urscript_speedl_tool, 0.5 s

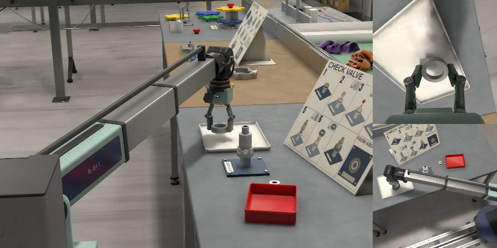R 95 627 1914, 0 100 0, -92 0 40, 57. Base. Camera 673, -1 31 95, 100 2 0

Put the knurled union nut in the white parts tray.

speedl(in_tool([-0.008, 0.005, 0.036, 0.00, 0.01, 0.04]), a=5)
rq_move(130)
set_base([0.000, 0.000, 0.000])
